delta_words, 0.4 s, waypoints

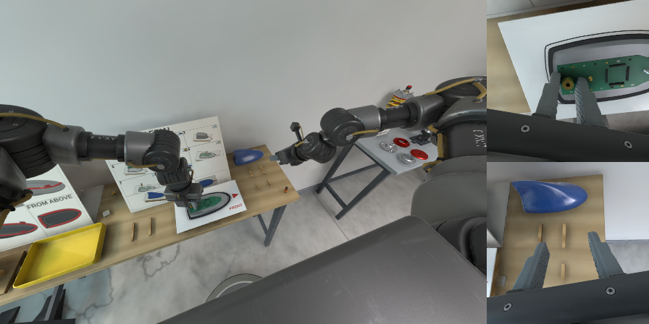R 141 478 458, -35 74 57, 86 0 52, 50. L -195 563 280, 0 100 0, 100 0 -3, 20. Base. Camera 623, 0 75 66, 100 0 0

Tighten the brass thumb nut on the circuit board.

R right 0 L right 1 away 1 ccw 54 B500500500
